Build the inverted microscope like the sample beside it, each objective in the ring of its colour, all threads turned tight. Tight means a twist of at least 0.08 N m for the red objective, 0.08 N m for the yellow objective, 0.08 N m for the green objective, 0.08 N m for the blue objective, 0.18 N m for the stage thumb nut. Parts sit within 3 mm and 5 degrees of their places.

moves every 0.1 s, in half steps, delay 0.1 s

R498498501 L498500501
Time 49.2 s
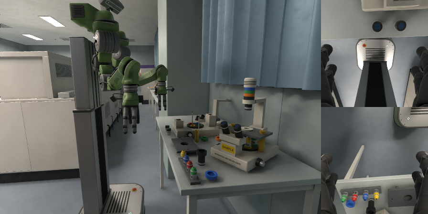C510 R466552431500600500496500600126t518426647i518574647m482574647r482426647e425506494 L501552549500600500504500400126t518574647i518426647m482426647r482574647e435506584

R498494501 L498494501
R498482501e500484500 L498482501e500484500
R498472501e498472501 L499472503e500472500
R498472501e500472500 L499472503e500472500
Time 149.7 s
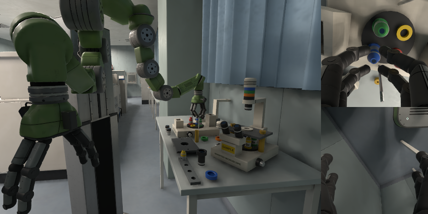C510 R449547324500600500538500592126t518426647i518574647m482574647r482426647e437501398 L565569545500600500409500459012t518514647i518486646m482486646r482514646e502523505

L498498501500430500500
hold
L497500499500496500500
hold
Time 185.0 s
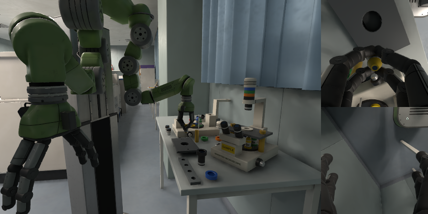C510 R449547324500600500538500592126t518426647i518574647m482574647r482426647e437502398 L535571484500600499409500541000t519505646i518495646m482496647r482506646e460527488

L515478630504446499500
L524482629503452501500
L535484625503460501500
L556492612502472499500
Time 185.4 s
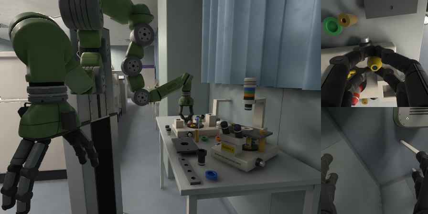C510 R449547324500600500538500592126t518426647i518574647m482574647r482426647e437502398 L540566514500600499400500500000t519505646i518495646m482496647r482506646e470526485

L573504594502486499500
L566518565502494499500
L544530536
L519526513
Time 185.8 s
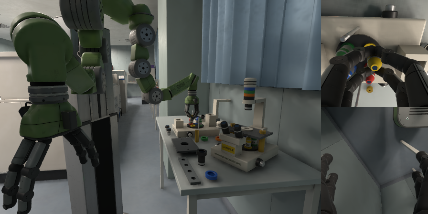C510 R449547324500600500538500592126t518426647i518574647m482574647r482426647e437502398 L553569531500600499401500490000t519505646i518495646m482496647r482506646e487526494

L505512503
hold
hold
hold
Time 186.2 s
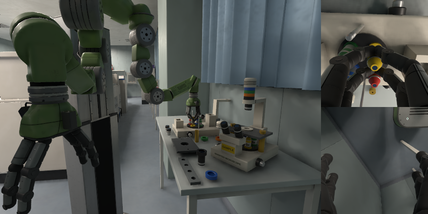C510 R449547324500600500538500592126t518426647i518574647m482574647r482426647e437502398 L554571532500600500401500490000t519505646i518495646m482496647r482506646e489526495

hold
L498508501
L496516501
L496516501
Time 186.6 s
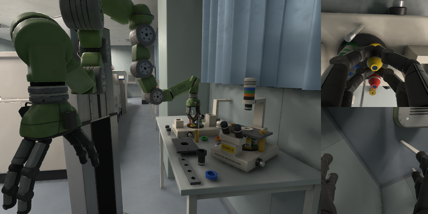C510 R449547324500600500538500592126t518426647i518574647m482574647r482426647e437502398 L554573532500600500401500490000t519505646i518495646m482496647r482506646e489527495

L498512501
L497508499
Lt500486493i500521489m500522488r500479489
Lt500485492i500523487m500524486r500477487
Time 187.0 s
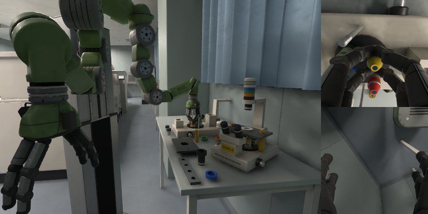C510 R449547324500600500538500592126t518426647i518574647m482574647r482426647e437502398 L554575532500600500401500490000t519505646i518495646m482496647r482506646e488527495

Lt500486493i500521489m500522488r500479489
Lt499485492i500524487m500524486r500477487
Lt499484491i500525486m500525485r500476486
L498502501500508500500
L499502503500548500500
L499502503500592500500
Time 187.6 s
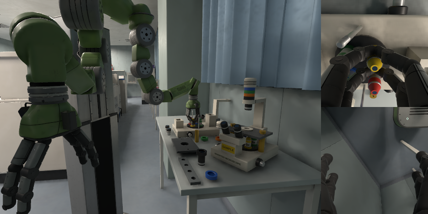C510 R449547324500600500538500592126t518426647i518574647m482574647r482426647e437502398 L554575532500600500400500492000t518505646i518495646m482496647r482506646e488527495

L499500503502614499500
L499500503502620499500
L499500503500620500500
L499500503500618500500
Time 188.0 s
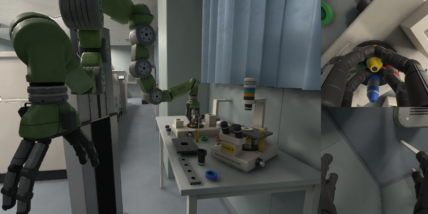C510 R449547324500600500538500592126t518426647i518574647m482574647r482426647e437502398 L554575532500600500429500570000t518505646i518495646m482496646r482506646e488526495

L501500502500618500500
L501500502502618499500
L500500500502620499500
L500498500500620500500
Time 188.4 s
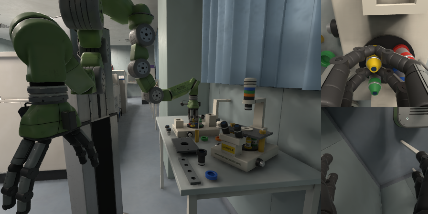C510 R449547324500600500538500593126t518426647i518574647m482574647r482426647e437502398 L554575532500600500495500600000t518505646i518495646m482496646r482506646e488525495

L500500500500618500500
L498500501500618500500
L498498501500618500500
L498498501500618500500
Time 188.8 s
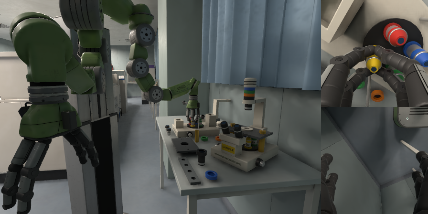C510 R449547324500600500538500592126t518426647i518574647m482574647r482426647e437502398 L554575532500600500580500560000t518505646i518495646m482496646r482506646e488524494

L498500501500618500500
L496500501500620500500
L496498501500618500500
L496500501499618498500
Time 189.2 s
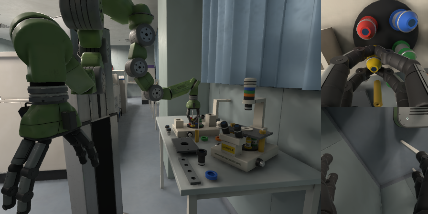C510 R449547324500600500538500592126t518426647i518574647m482574647r482426647e437502398 L554576532500600500598500478000t518505646i518495646m482496646r482506646e488522494

L498500501499620498500
L498498501500620500500
L499498503500618500500
L497498503500610500500
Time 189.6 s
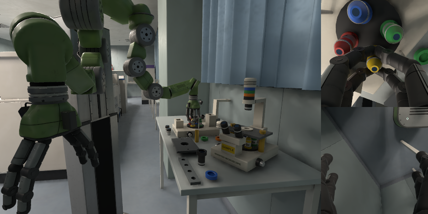C510 R449547324500600500538500592126t518426647i518574647m482574647r482426647e437502398 L554575532500600500547500412000t518505646i518495646m482496646r482506646e487520494

L497498503500572500500
L498500501
L498500501499504498500
Lt500487493i500521488m500521488r500479489
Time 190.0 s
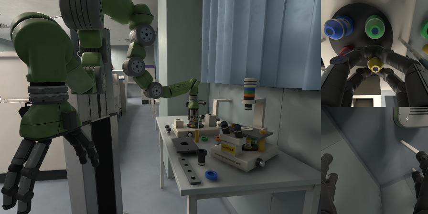C510 R449547324500600500538500592126t518426647i518574647m482574647r482426647e437502398 L554575532499600500506500400000t518505646i518495646m482496646r482506646e487518494

hold
L498498501
L499488503t500492495i500514492m500514492r500485492
L499478504500492500500t500501499i500501498m500501498r500498498
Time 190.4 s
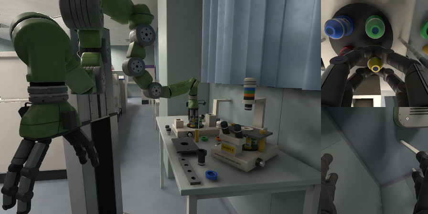C510 R449547324500600500538500592126t518426647i518574647m482574647r482426647e437502398 L554575532500600500506500400000t519505646i518495646m482496647r482506646e487518494

L498472507500452500500t500508501i500492500m500491500r500507500
L497472505500408500500i500491501m500491500r500508500
L499478503500386500500i500492501
L500488500500382500500
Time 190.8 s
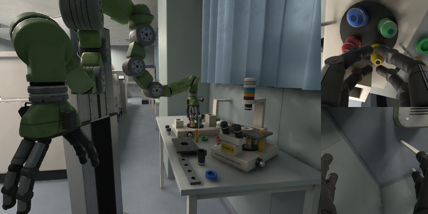C510 R449547324500600500538500593126t518426647i518574647m482574647r482426647e437502398 L554570533500600500549500413008t519513647i518489646m482488646r482512646e488518495

L500494500500382500500
L500498500501382502500
L500500500498382501500
L498498501500382500500
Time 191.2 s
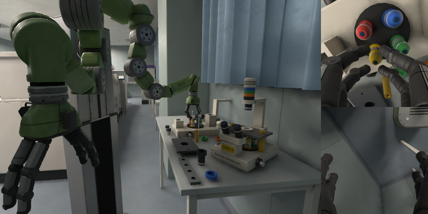C510 R449547324500600500538500592126t518426647i518574647m482574647r482426647e437502398 L554569533500600500598500480012t519514647i518486647m482486646r482514646e488520495

L498498501500382500500
L498498501500382500500
L498500501500380500500
L498500501500380500500
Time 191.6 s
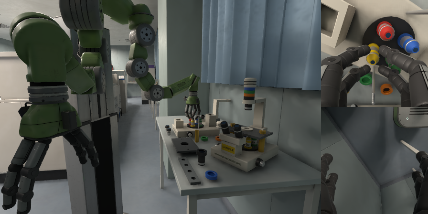C510 R449547324500600500538500592126t518426647i518574647m482574647r482426647e437502398 L554569533500600500585500552012t519514647i518486647m482486646r482514646e489522495

L499500498500382500500
L500498500500382500500
L498498501500380500500
L498500501500380500500
